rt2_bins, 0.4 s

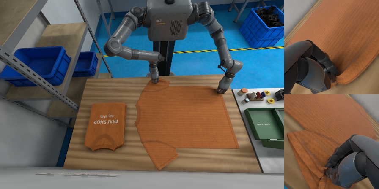R 314 -85 16, -1 1 -100, 99 12 -1, 0, tips 16 44 121, 24 55 123, 6 54 123, -13 52 121. L 424 406 16, 1 -1 -100, -91 42 -1, 0, tips 15 -46 120, 24 -54 123, 6 -55 123, -13 -52 121. Base. Camera 963 -118 957, -48 -8 -87, -2 100 -8

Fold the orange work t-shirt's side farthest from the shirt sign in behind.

0 128 128 132 128 128 128 255 128 129 128 128 128 128 128 128 128 128 127 128 129 128 130 128 128 130 255 128 127 128 128 128 128 128 129 128 128 129 128 128 128 128
